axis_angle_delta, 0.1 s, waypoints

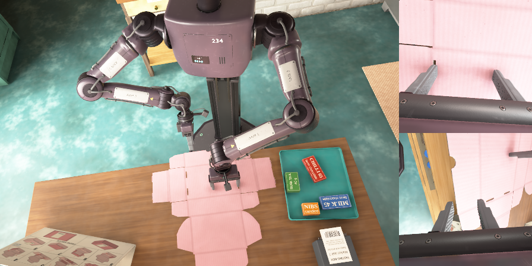R 307 -94 56, 54 14 -83, 80 21 56, 40. L 462 74 16, 17 5 -98, 25 -97 0, 95. Base. Camera 836 173 1207, -45 -18 -88, -15 98 -12

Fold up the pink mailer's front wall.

right position: 0.0 -0.1 0.1; rotation: -0.08 0.54 0.84 0.2
left position: 0.0 0.0 -1.2; rotation: 0.95 0.17 -0.25 0.1; gripper: 9.5
base: 0.0 0.0 0.0
